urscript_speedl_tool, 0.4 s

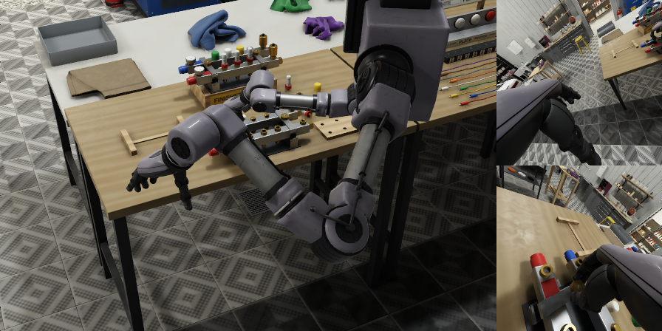R -64 1243 1801, -1 100 -1, -88 0 48, 20, tips 13 29 124, 22 62 125, 5 66 126, -12 43 56, -28 40 51. L -173 877 1039, 0 100 0, 76 0 -65, 96, tips 15 12 123, 26 -105 124, 5 -106 125, -16 -106 122, -40 -102 103. Base. Camera 1335, 0 61 79, 100 1 0

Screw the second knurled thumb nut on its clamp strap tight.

speedl(in_tool([0.000, 0.001, 0.001, -0.01, 0.00, 0.62]), a=5) # right
rq_move(241) # right
set_thumb([-0.001, -0.007, 0.003]) # right
set_index([0.000, 0.003, -0.002]) # right
set_middle([0.000, 0.003, 0.002]) # right
set_ring([0.000, 0.000, 0.000]) # right
set_little([0.000, 0.000, 0.000]) # right
speedl(in_tool([0.000, 0.000, 0.000, 0.00, 0.00, 0.00]), a=5) # left
rq_move(0) # left
set_thumb([0.000, 0.000, 0.000]) # left
set_index([0.000, 0.000, 0.000]) # left
set_middle([0.000, 0.000, 0.000]) # left
set_ring([0.000, 0.000, 0.000]) # left
set_little([0.000, 0.000, 0.000]) # left
set_base([0.000, 0.000, 0.000])
